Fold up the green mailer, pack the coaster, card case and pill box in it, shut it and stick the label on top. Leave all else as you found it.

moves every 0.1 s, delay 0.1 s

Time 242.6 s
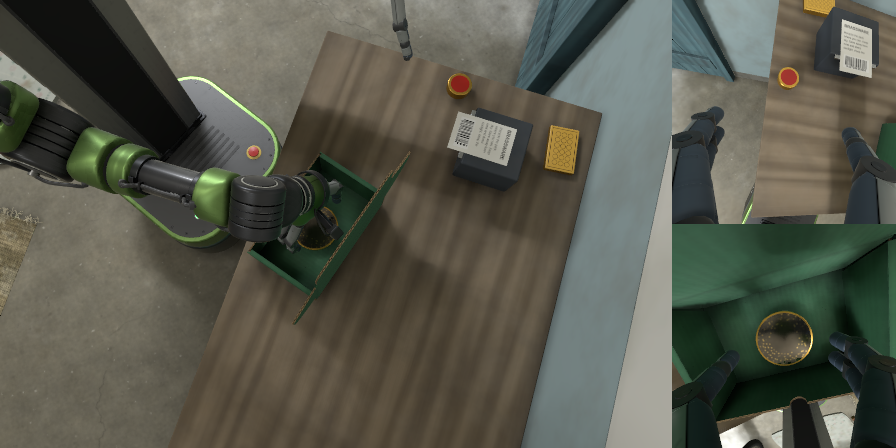C577 R489711304508599491430499428100t500441645i512558647m488558647e392669326 L538697396541587473473484405126t500575645i512427647m488426646e435674423

R471466477497499495500 L533502563504486508500i500499500
R459477466499499495500 L533502562504486508500
R450486459499498495500 L533501562504485508500
R447490455499498494500 L532501562504485509500
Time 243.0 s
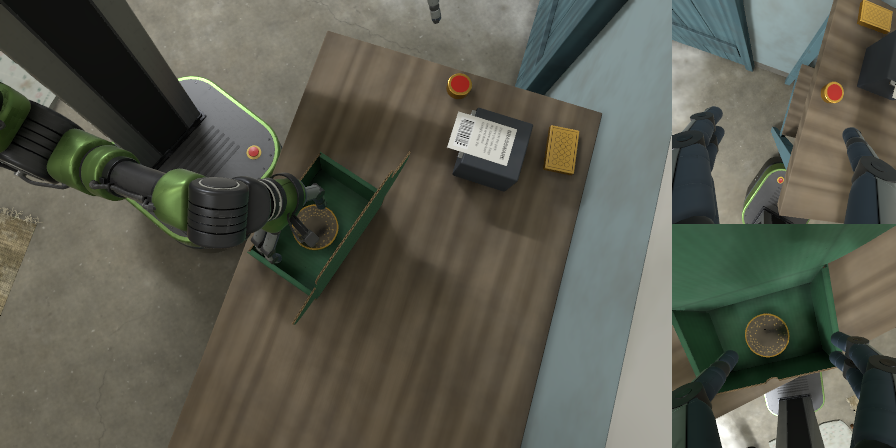C577 R481700297514598488431501428102t500440645i512559647m488558647e387671326 L549698417536592483489486402126t500575645i512426647m488426646e447673426

R448492454497499493500 L532501563504485509500
R451493454496500490500 L533502563504486509500
R455494455493501487500 L533502563504486509500
R460495455490502484500 L533502563504486509500
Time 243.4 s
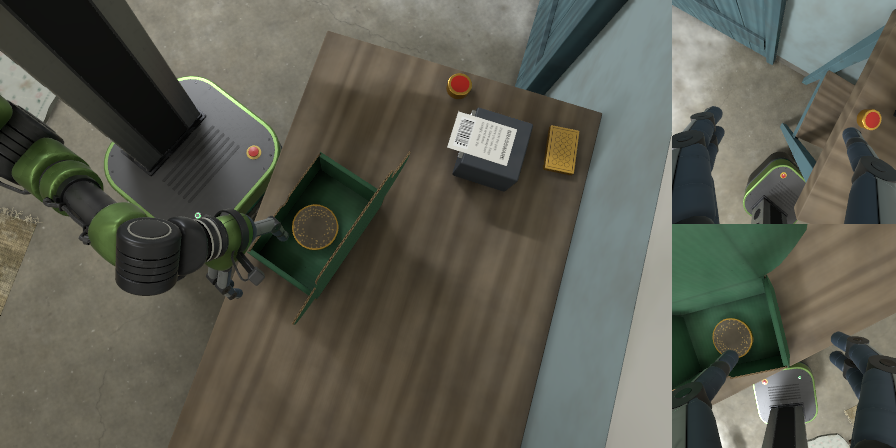C577 R465698282523596485432505427102t500440645i512559647m488559647e376673326 L559699437529595491506489401126t500575645i512426647m488426646e461669432

R463495455488503481500 L533501563504485508500
R465495455487504480500 L533501563504485508500
R467495455487504479500 L533501562504486508500
R469495457487504480500 L533502561504486508500
